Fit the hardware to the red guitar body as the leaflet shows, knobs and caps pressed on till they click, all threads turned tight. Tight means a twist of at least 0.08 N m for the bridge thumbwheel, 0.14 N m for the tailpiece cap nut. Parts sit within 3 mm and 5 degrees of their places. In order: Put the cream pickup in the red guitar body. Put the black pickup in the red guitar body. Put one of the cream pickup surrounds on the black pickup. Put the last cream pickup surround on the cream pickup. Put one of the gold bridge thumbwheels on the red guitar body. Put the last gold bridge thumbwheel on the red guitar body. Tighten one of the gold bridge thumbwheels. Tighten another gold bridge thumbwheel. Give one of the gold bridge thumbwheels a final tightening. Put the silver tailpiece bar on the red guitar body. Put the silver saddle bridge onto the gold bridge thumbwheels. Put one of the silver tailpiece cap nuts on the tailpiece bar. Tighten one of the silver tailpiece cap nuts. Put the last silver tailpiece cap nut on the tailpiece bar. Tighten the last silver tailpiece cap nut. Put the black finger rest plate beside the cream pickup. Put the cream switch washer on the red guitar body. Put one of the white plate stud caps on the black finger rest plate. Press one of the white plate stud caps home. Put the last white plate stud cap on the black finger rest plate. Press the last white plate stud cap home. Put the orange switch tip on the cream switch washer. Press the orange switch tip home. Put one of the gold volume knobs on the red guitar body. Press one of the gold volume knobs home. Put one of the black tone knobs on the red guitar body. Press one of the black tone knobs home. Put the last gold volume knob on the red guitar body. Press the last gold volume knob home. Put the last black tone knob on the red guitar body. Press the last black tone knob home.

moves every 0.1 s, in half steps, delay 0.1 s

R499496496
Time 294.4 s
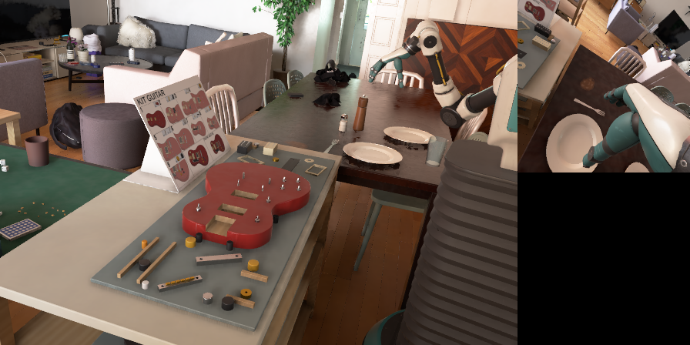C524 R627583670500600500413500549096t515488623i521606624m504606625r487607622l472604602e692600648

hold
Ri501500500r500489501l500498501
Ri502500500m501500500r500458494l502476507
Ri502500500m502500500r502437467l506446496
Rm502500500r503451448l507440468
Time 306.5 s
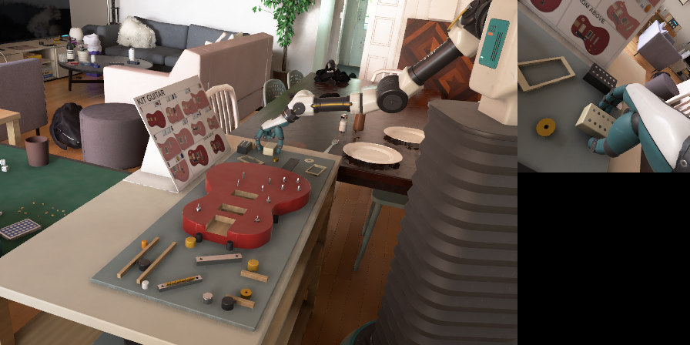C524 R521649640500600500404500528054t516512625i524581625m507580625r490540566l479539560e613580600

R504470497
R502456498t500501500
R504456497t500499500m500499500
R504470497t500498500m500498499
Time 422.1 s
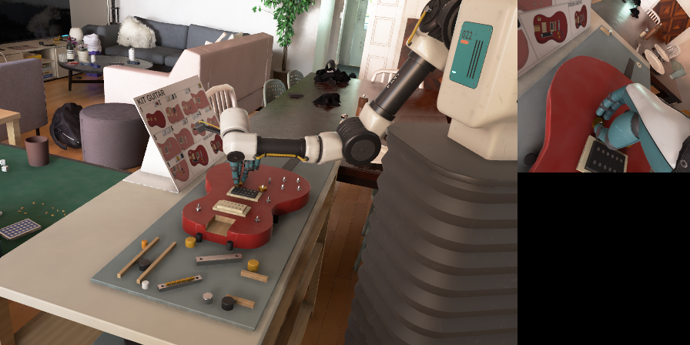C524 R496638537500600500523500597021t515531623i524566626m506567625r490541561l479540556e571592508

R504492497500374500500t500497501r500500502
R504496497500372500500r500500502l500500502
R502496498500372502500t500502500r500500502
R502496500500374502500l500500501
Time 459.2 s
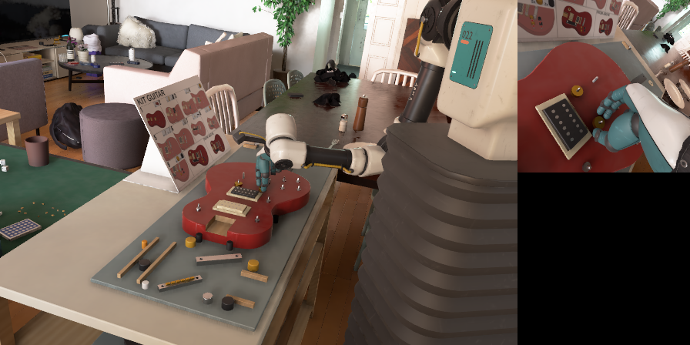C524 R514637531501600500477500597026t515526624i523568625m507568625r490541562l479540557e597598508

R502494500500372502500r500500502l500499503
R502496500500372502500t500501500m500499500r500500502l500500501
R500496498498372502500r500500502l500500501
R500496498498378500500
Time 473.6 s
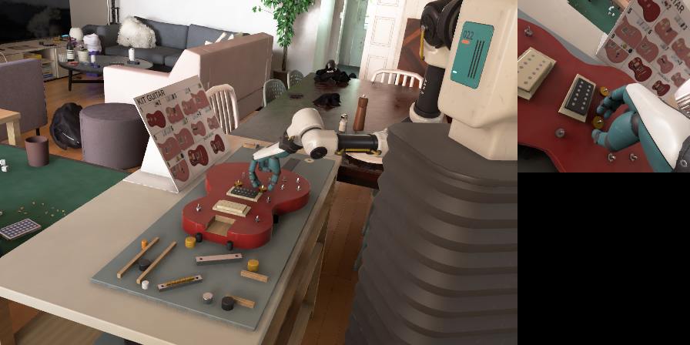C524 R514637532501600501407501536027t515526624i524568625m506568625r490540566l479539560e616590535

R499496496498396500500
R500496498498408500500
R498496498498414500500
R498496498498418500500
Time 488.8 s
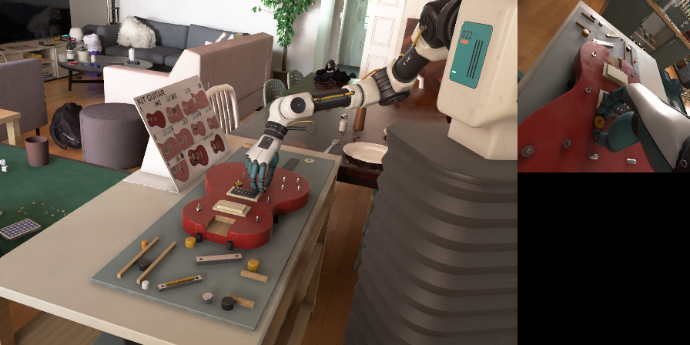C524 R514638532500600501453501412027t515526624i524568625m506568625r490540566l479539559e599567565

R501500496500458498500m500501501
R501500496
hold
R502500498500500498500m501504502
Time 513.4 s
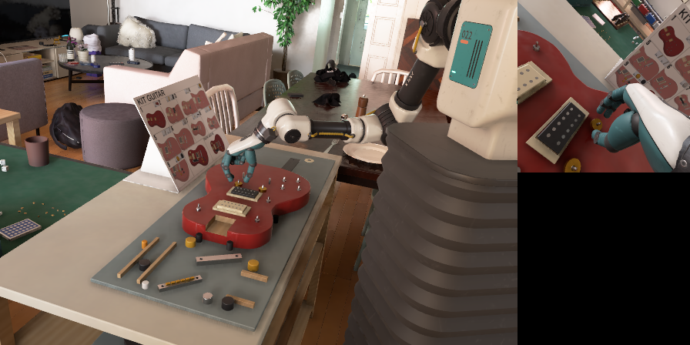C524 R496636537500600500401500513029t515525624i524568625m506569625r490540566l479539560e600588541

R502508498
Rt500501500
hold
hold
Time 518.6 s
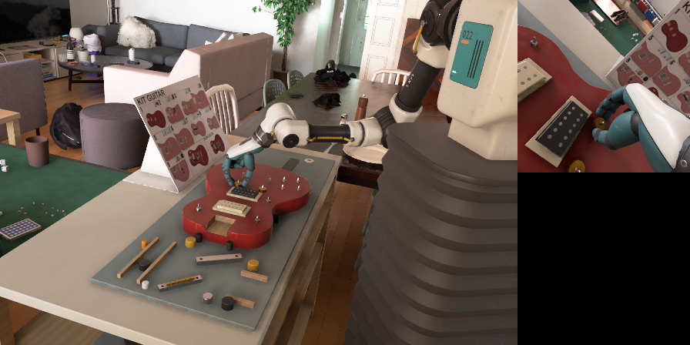C524 R496639537501600500401501517021t515528625i524564625m506564625r490541566l479539560e600589539

Rt500501499i500495500m500495500
Ri500494500m500495500
Ri500494500m500500499
Ri499494500
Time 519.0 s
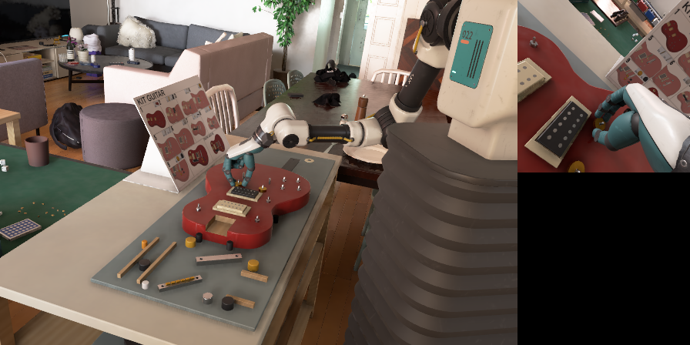C524 R495639537500600501401500517017t515527625i524558626m506560626r490541566l479539560e600589539

Rt501508499i499497499m500496499l500500499
Rt501514496i498495497m500493498r500500497l500500497
Rt501518495i498492496m500491497
Rr500500497l501500497
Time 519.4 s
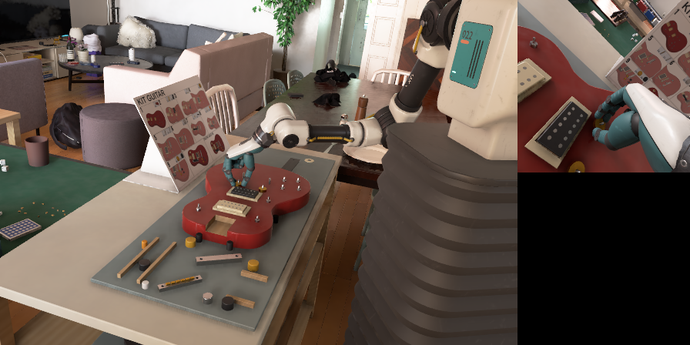C524 R496639537500600501401500517014t515529624i524557626m506559625r490541564l479539558e600589539

R502500498500504500500r500500497l501500498
R502498498500512500500l501500498
R502498498500522500500r500500497l500500498
R502500498500532500500
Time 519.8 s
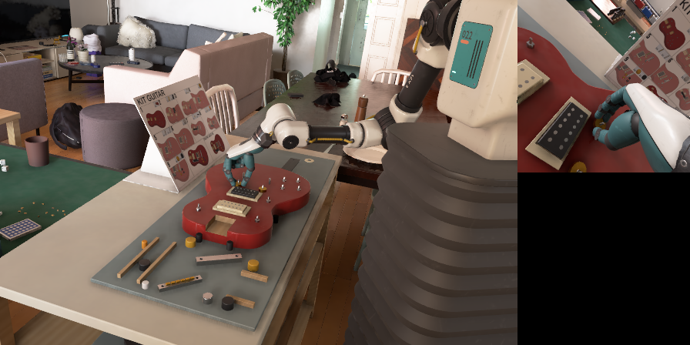C524 R496639537500600500402500522014t515530624i524557626m507559625r490541561l479539555e600590538

R502500498500540500500m499491496r500501497l500500498
R502500498500542500500
R502500498500542500500
R504500497500542500500t505515496i499494498m499489495r499501498l500501499
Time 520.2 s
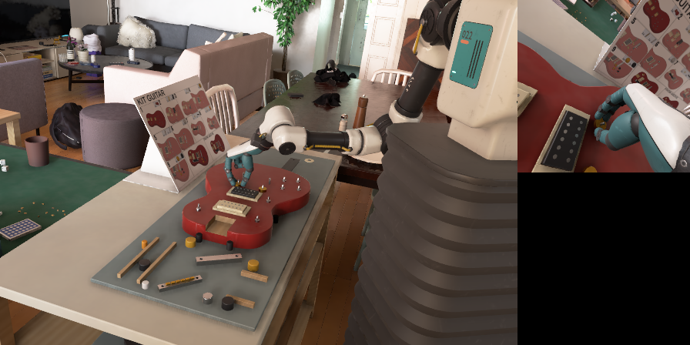C524 R495639537500600500411500546013t512530624i524556625m507561626r491541558l479540553e598593531

R504500497500542500500
R504500499502542500500t507514496m499487494l500501499
R504500499502538498500
R504502497500532498500t508511497i499498499r500501499l500501499
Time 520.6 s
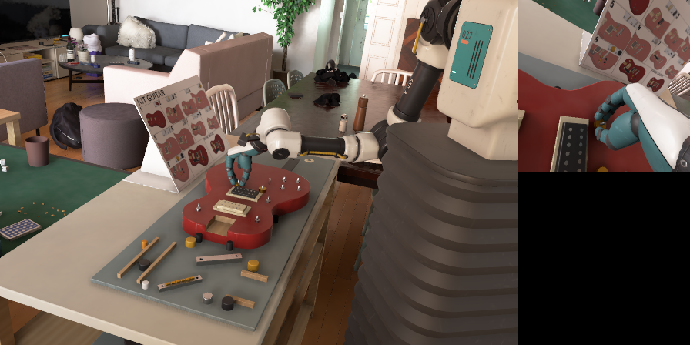C524 R495638537500600500427499568010t512532623i524554625m507561625r490542556l478541552e595595524

R503504495500522498500t502503500i499500500m499495499r500501501l500501500
R503506495m499494498r500500502l500500502
Rt502502500l501499502
Rt503503499i500499499m499493497
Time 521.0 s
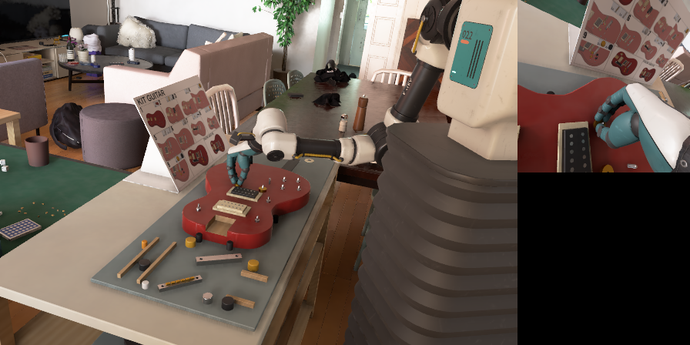C524 R495638537500600501436499577005t513537623i523553624m507561626r490542557l478541552e592596520

hold
R504506497t503504499i500498499m499492497
Rt503501500i500502500m500496498r500499502l500500501
Rt502493501i501510501m500503499r500498503l501498503
R504504497t502488502i501515502m500508500r500497504l500499505
R504500497t502487502i501514501m500508500r500498504
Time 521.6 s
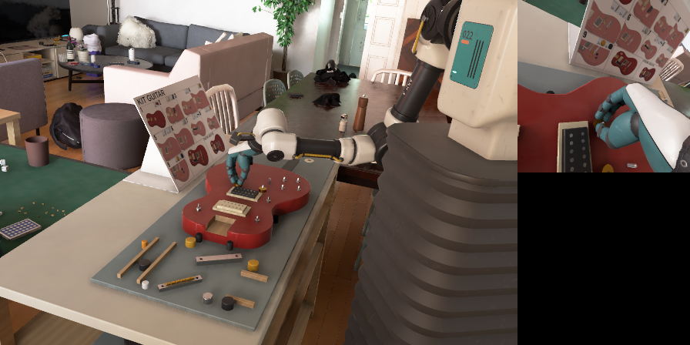C524 R496638537500600501436500577009t514537622i524559624m506562625r490541561l479539555e592596519

R502496498t501485503i500507500r500500502l500500503
R500488498r500500502
R500472498t500498500r500500502
R499460496500502502500t500502500r500500502
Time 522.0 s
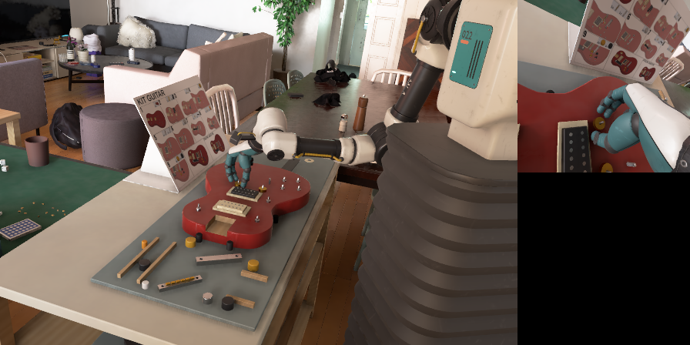C524 R496637537501600500436500577032t515522625i524569625m506569625r490539564l478539559e592596520

R501458490500514500500r500501501
R501462482500528500500r500501501
R502472471500546500500
R502480467500556500500
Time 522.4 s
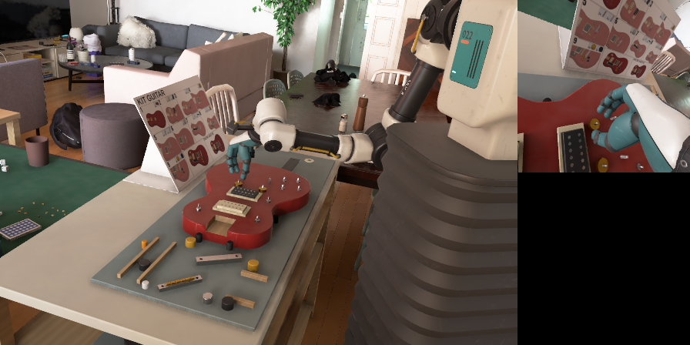C524 R496630535500600500446500584030t515525625i524569625m506569625r490540566l478539559e590596518

R502488467500556500500
R502492471502550500500
R503496477502540500500
R502496486500526500500
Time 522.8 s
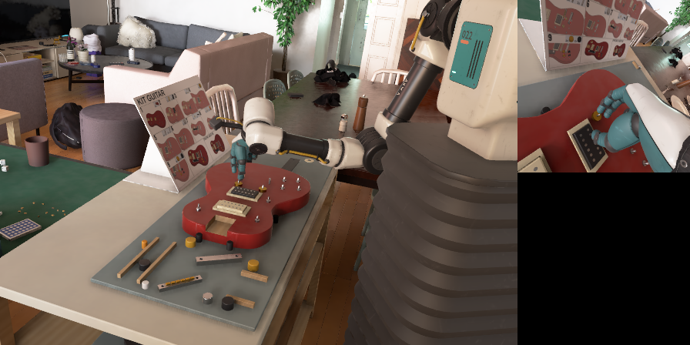C524 R496628529500600500480499598030t515525625i524569625m506569625r490540566l478539559e581596506

R501496492500514500500
R501496496
hold
hold
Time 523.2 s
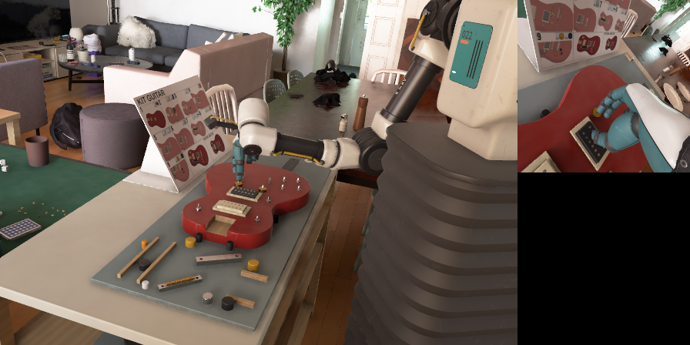C524 R496628528500600500489500599030t515525625i524569625m506569625r490540566l478539559e578595503

hold
hold
R504498499
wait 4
B501507503
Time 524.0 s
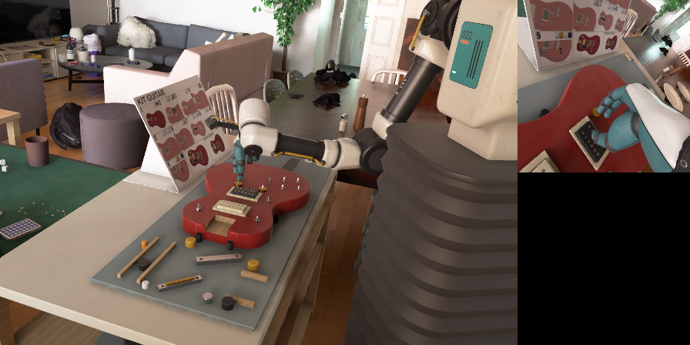C524 R497628528500600500489500599030t515525625i524569625m506569625r490540566l478539559e579595503

B504520508
R501494492 B507533514
B509545519
B511554522
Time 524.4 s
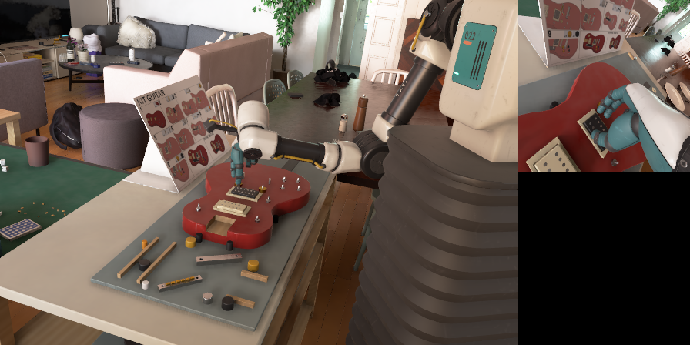C524 R495628519500600500487500599030t515525625i524569625m506569625r490540566l478539559e578595494

B512560524
B512561525
B511558524
B510553522
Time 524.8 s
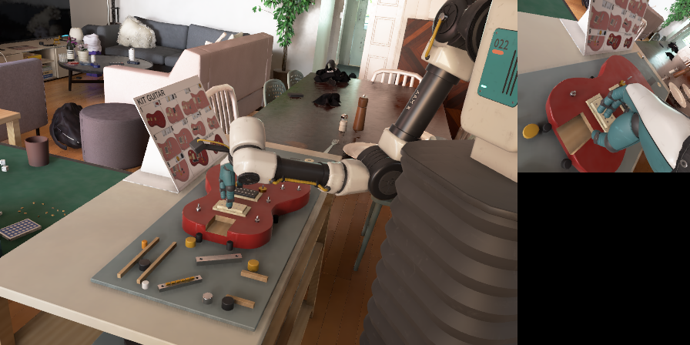C524 R491628483500600501480499598030t515525625i524569625m506569625r490540566l478539559e575595466

B509543518
B507532514
B503517508
hold
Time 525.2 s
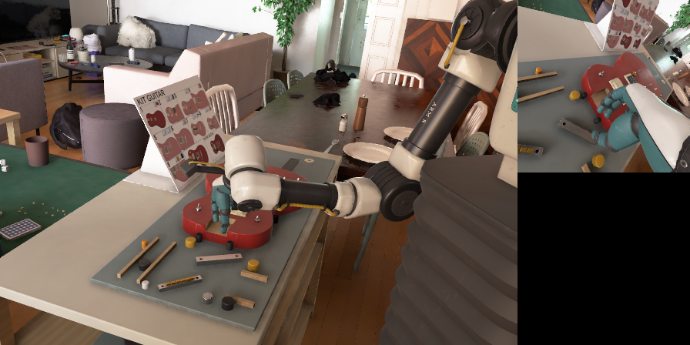C524 R490628456500600501475499597030t515525625i524569625m506569625r490540566l478539559e575595445

hold
hold
hold
hold
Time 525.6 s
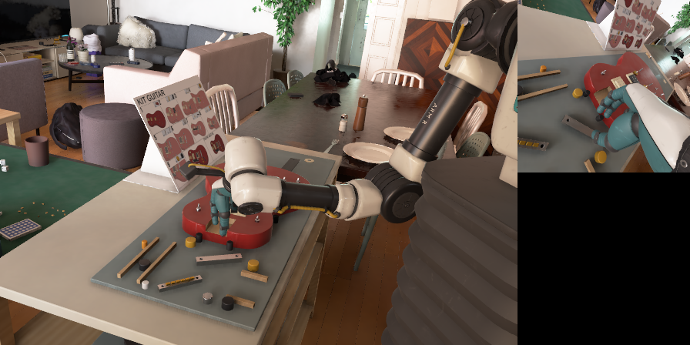C524 R490628456500600500474500597030t515525625i524569625m506569625r490540566l478539559e575595444

hold
hold
hold
hold
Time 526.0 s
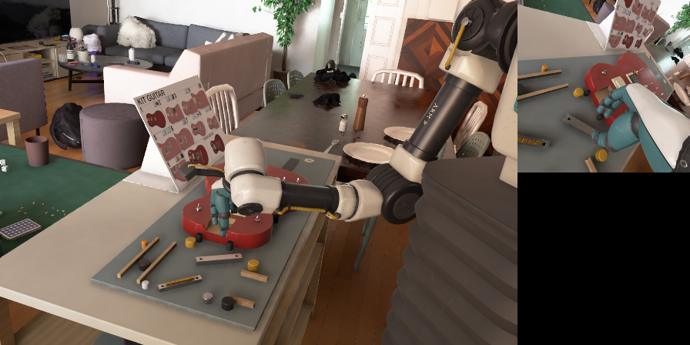C524 R490628455500600500474499597030t515525625i524569625m506569625r490540566l478539559e575595443

R502510502
R502524502500498500500
R503548504
R501564506500496500500
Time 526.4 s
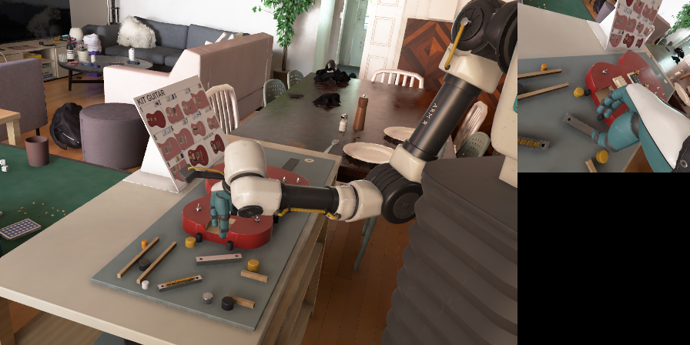C524 R490630456500600500474500596030t515525625i524569625m506569625r490540566l478539559e575595444

R503574506
R503568504
R502552500
R502534498
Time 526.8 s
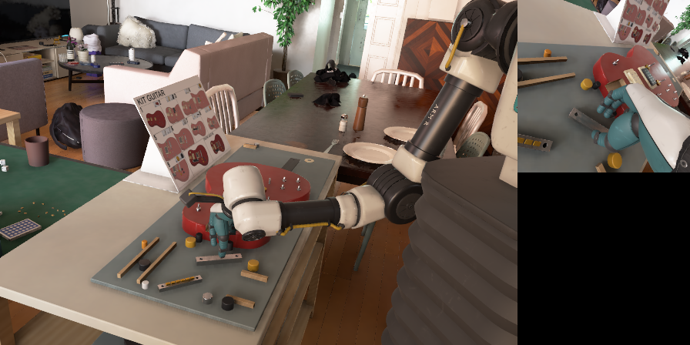C524 R490644457500600500472500596030t515525625i524569625m506569625r490540566l478539559e577596444

R502516498
hold
hold
Rt500505499i500496500m500496500
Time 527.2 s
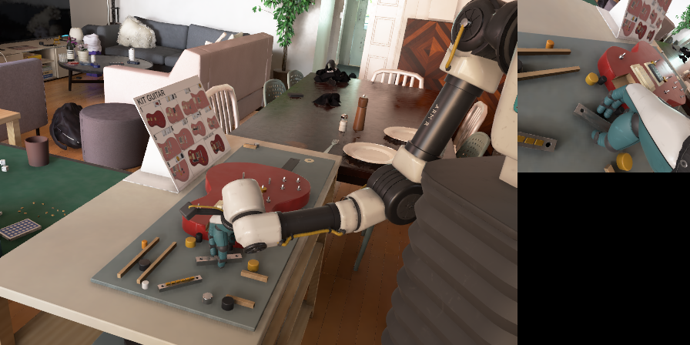C524 R490649457500600500472500596029t515525625i524569625m506569625r490540566l478539559e577596444

Rt500506499
Rt500505500m500495500
Rt500503500i500496500m500495500
Rt500503500m500495500
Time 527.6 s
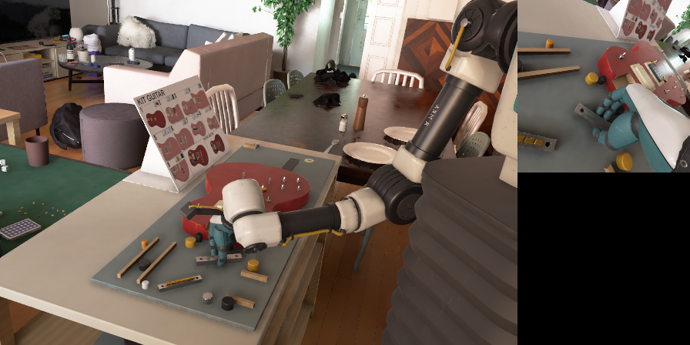C524 R490649457500600500472500596020t515529624i524565625m506564625r490540566l478539559e577596444

Rt500504500i500496500m500495500
Ri500496500m500495500
Rt500499500i500496500m500501500
Rt500502499i499500500m500498499
Rt500508498i499499499m500496498r500500499
Rt501514496i499496498m500493497r500500497l501500497
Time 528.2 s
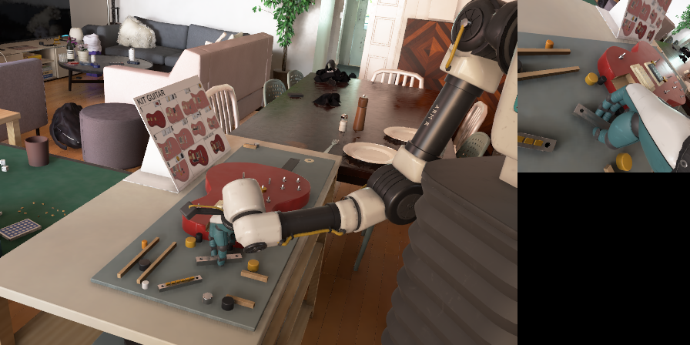C524 R490649457500600500472500596016t515530624i524561625m506561625r490540566l478539559e577596444

Rt501516495i499494498m499492497
R502496500t501515496r500500497
R500484500t501514496r500500497l501501498
R500468500m500492497l501501498
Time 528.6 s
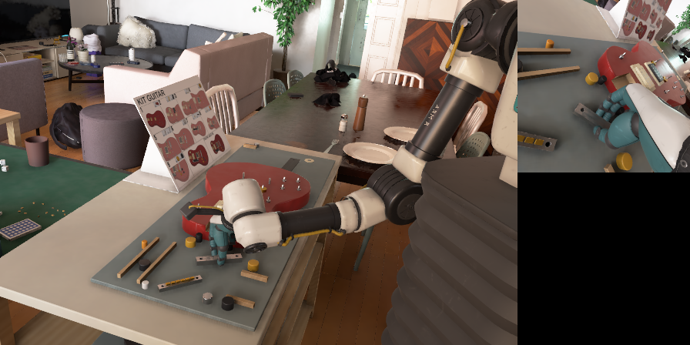C524 R490649457500600500472500596013t515532624i523561625m506560625r490540562l479539556e577596444

R501442504r500500497l500500498
R504422512500502500500l500500498
R509412535500508500500r500501497l500500498
R515416563500512500500
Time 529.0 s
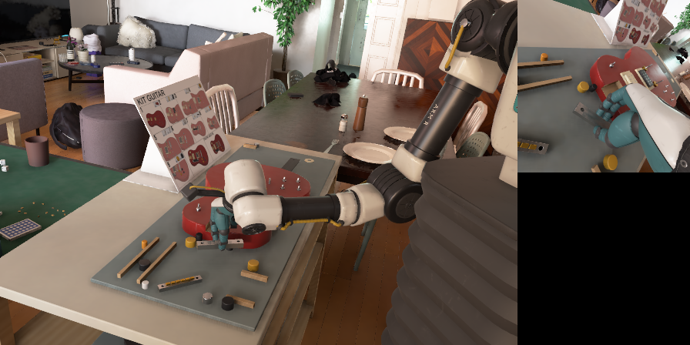C524 R490638459500600500473500596013t515532624i523561625m506560626r490540559l479540553e577596446

R519440590500516500500l500501498
R523464608500520500500r499501498
R524484616500522500500
R525492618500522500500
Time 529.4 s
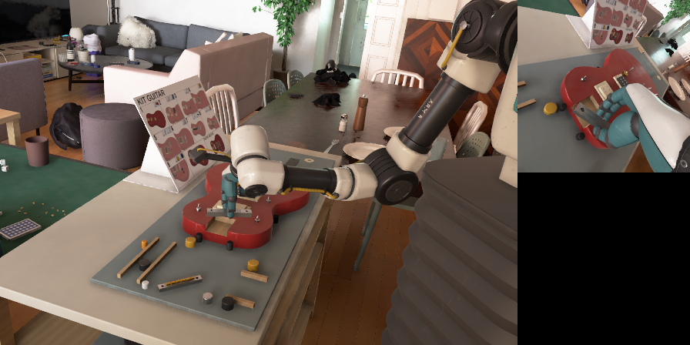C524 R494628477499600500485500599013t515532624i523561625m506560626r490541557l479541551e577594461

R524496616500522500500r500502499l500501500
R526496615502522498500
R524494616502522498500
R525494618500522500500
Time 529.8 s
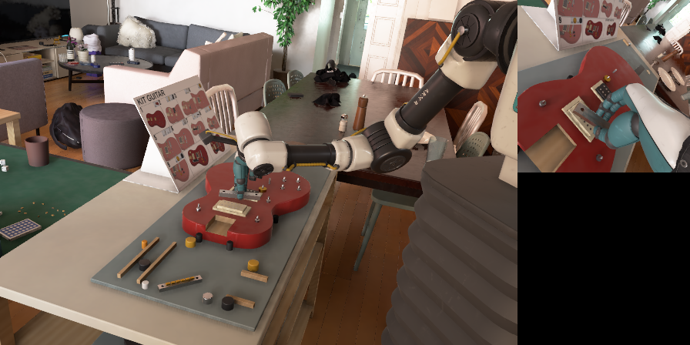C524 R499628501500600500500500600013t515532624i523561625m506560626r490543556l478542551e580585484

R525494618500522500500
R525496620500522500500
R525496618500522500500
R524496614502522500500
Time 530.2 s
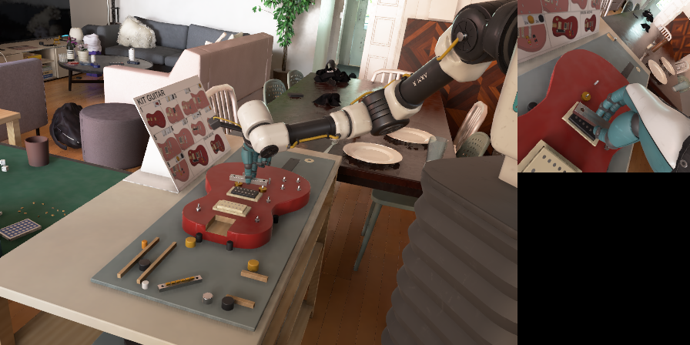C524 R504628524500600499515501599013t515532624i523561625m506560626r490543556l478542551e581570504

R523500608502522500500
R519506594500518500500
R515514565500512500500
R509518537502508500500
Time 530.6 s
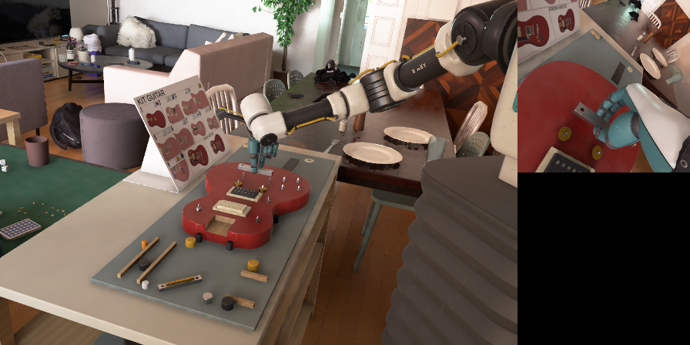C524 R508629545500600499528501596013t515532624i523561625m506560626r490543556l478542551e580558512

R504514512
R502502500
hold
hold
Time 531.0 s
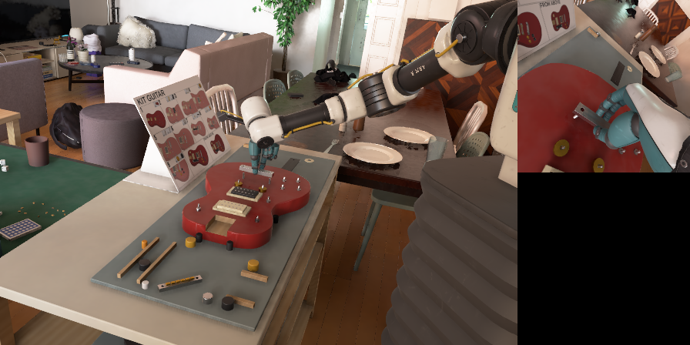C524 R509632548500600500530500595013t515532624i523561625m506560626r490543556l478542551e579561511

hold
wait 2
R499494496t500513496
hold
hold
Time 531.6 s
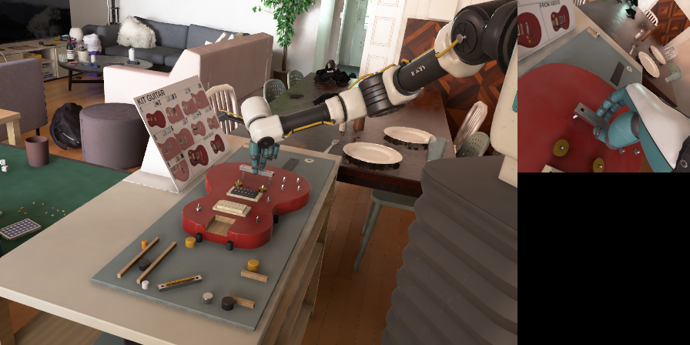C524 R509632548500600500530500595013t515532624i523561625m506560626r490543556l478542551e580561511

hold
R502496498500496500500
R501498496500494502500
R503498495500494502500
R503498495
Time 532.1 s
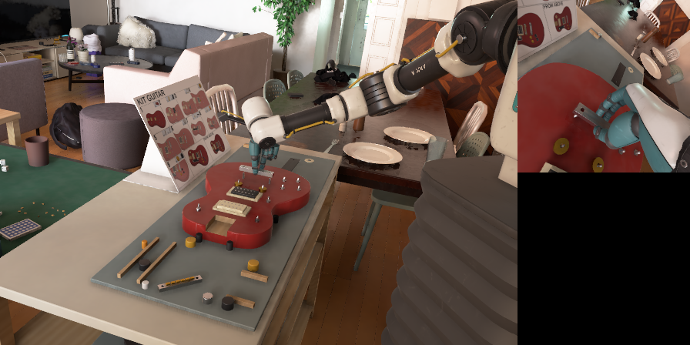C524 R509632548500600500528500596013t515532624i523561625m506560626r490543556l478542551e580560511

R502500498500498500500
R499506496
R500514498
R502520498
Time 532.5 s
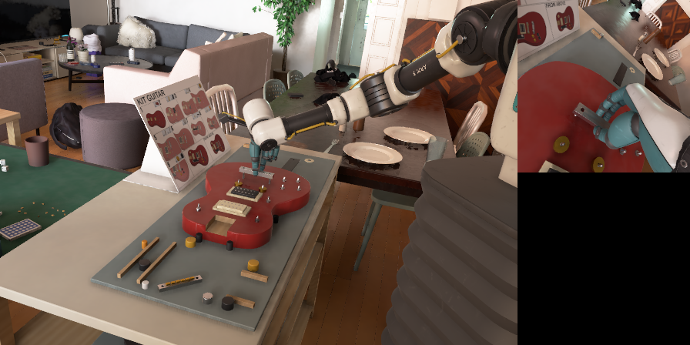C524 R509634547499600500526500596013t515532624i523561625m506560626r490543556l478542551e581561511

R502520498
R501518496
hold
hold
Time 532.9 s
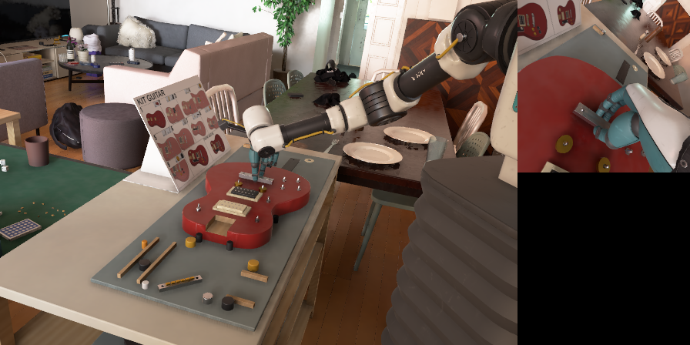C524 R509638547500600500527500596013t515532624i523561625m506560626r490543556l478542551e580565508

hold
R500496498t500510497i500496499m500494497
R500496498500498500500t500503499i500499499m500498499
R500494498t500499500i500501500m500501500
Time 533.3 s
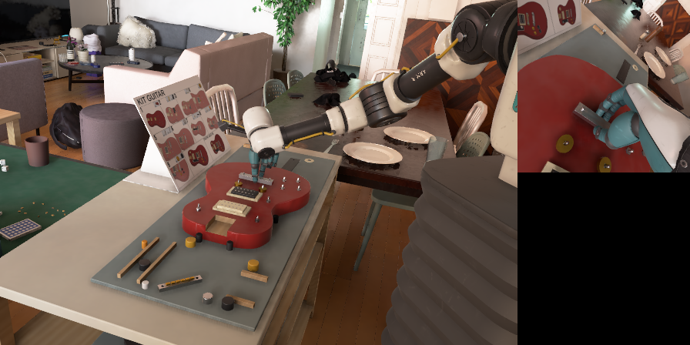C524 R509638547500600500527500596014t515532624i524561625m507560626r490543556l478542551e580566507

R502490498t500497500i500503500m500503500
R502486498t500495500i500505500m500505500
R502482498t500493500i500507500m500508500r500498504l501498502
R499470494t500496500i500504500m500506500r500499504l501497503
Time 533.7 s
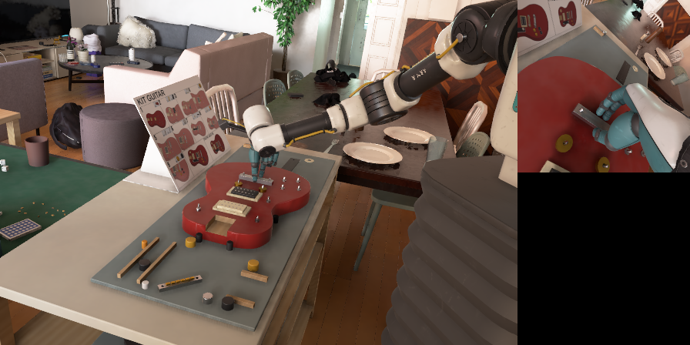C524 R509637547499600500526500597023t515528624i524566625m507565626r490543556l478542551e581565508

R496456486500498500500r500498507l501498506
R489452461500494500500r500500504
R482456432500488498500r500500503l500500503
R475470407500482500500r500500502l500500502
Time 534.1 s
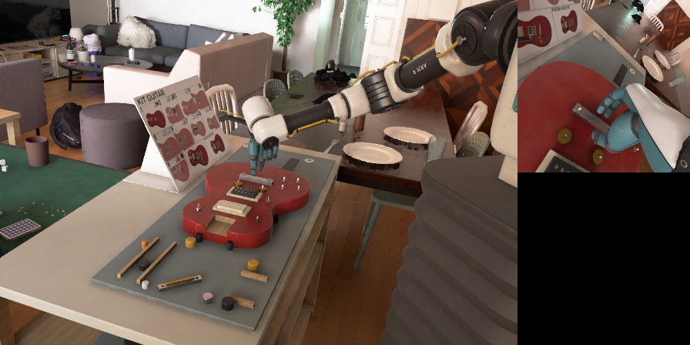C524 R508630543499600500523500597029t515525624i524569625m507570626r490541563l479539557e581559512

R469482393500480500500r500500502l500500502
R466494388500480500500
R464496386500480500500r500499501
R466498386500480500500r500499501
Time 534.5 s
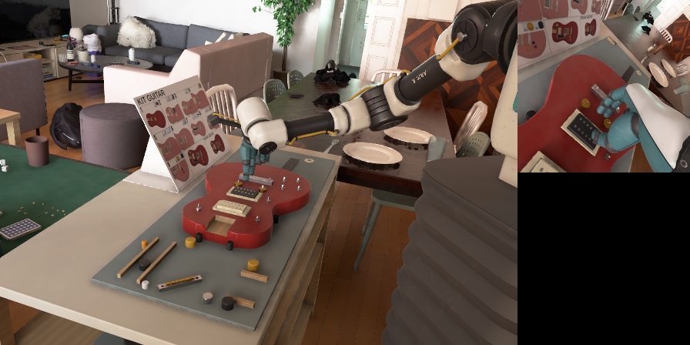C524 R501627522499600500510500599029t515525624i524569625m507570626r490541565l479539559e580568506

R466498386500478500500
R466500386500478500500
R466498386500478500500
R466498388500480500500
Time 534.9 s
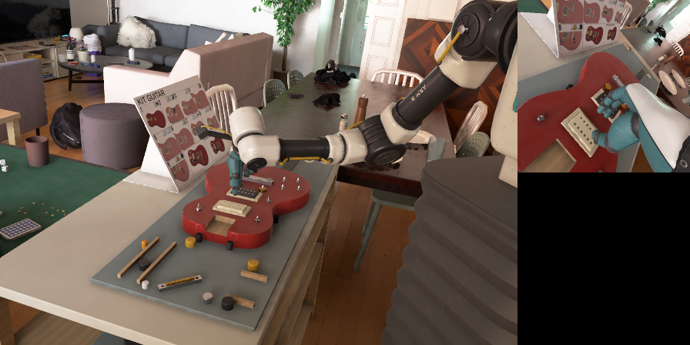C524 R494627500499600500495500600029t515525624i524569625m507570626r490540566l479539559e577583487

R466498388500480500500
R466498388500480500500
R466498388500480500500
R466498390500480500500
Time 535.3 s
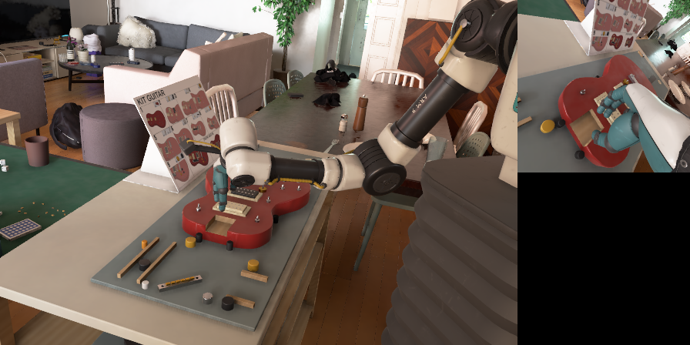C524 R487627478500600500482500598029t515525624i524569625m507570626r490540566l479539559e572591466

R466498388500478500500
R468498387500478502500
R468498387498480502500
R468502389498480500500
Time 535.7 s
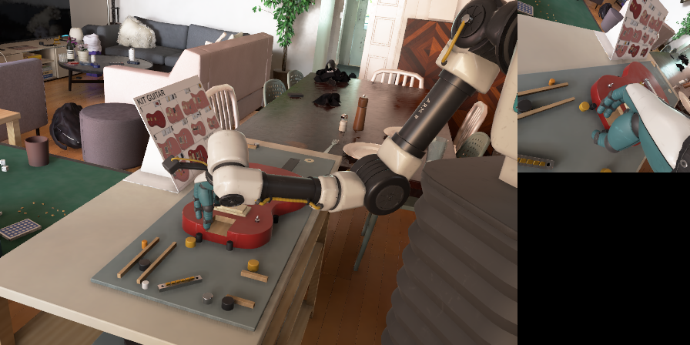C524 R480627456500600500467500595029t515525624i524569625m507570626r490540566l479539559e567592446

R469508393500480500500
R473526407500482500500
R480540426500486502500
R490542457
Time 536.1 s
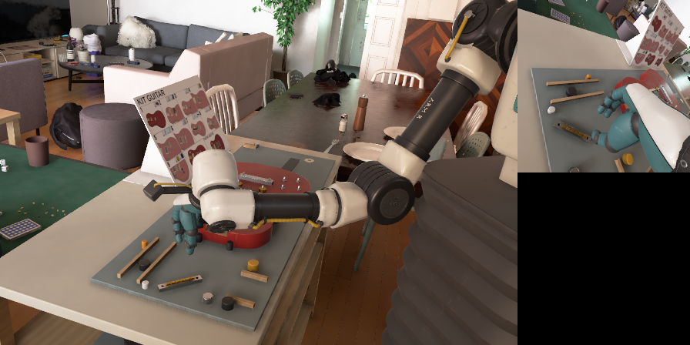C524 R473631436500600500456500590029t515525624i524569625m507570626r490540566l479539559e564589430

R497536480
R499518496
hold
hold
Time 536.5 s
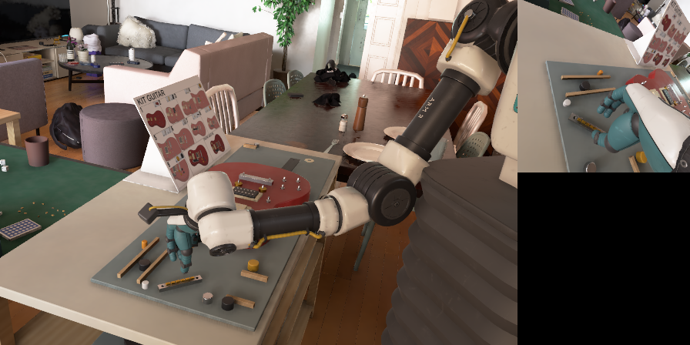C524 R472637433500600500454500589029t515525624i524569625m507570626r490540566l479539559e563588427

hold
R504496499500498500500
hold
hold
hold
